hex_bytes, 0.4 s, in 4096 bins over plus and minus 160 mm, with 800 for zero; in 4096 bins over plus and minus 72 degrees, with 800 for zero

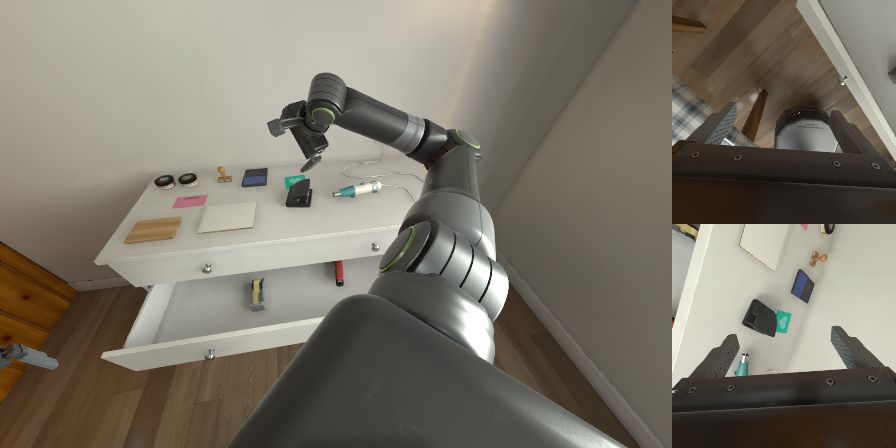R -111 280 560, -46 71 53, -49 -70 52, 110. L -613 521 70, 0 100 0, 59 0 81, 110. Camera 963, 0 71 70, 100 0 0

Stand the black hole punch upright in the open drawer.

7547E5ADC7887D7C12000801802800800800800000
